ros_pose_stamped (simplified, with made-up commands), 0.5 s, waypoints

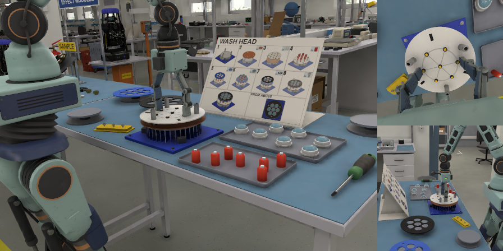R 348 -191 86, 0 0 -100, 0 -100 0, 111. Base. Camera -380 -1000 371, 67 68 -30, 70 -71 -6
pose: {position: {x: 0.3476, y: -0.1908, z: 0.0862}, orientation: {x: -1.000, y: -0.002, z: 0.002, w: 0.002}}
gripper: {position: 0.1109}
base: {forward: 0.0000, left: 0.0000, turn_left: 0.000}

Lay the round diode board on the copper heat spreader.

pose: {position: {x: 0.3479, y: -0.1912, z: 0.0710}, orientation: {x: -1.000, y: 0.003, z: 0.004, w: 0.001}}
gripper: {position: 0.1259}
base: {forward: 0.0000, left: 0.0004, turn_left: 0.000}
